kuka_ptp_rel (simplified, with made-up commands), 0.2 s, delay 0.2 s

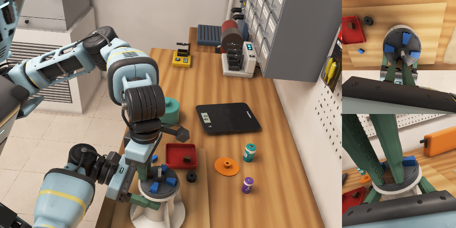R joints 113 3 -91 100 7 -95 -88, 596 75 101, 96 3 -26, 3 -100 -1, 79. L joints 148 17 -103 77 -64 92 52, 557 77 160, 0 1 -100, -9 -100 -1, 17. Torso joints 354. Base. Camera 703 -403 729, -15 78 -61, 97 23 5

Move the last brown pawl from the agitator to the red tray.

R: GRIP(70.3)
L: PTP_REL {A1 0.95, A2 -0.14, A3 0.57, A4 -1.24, A5 0.64, A6 1.50, A7 -0.47}
L: GRIP(0.3)
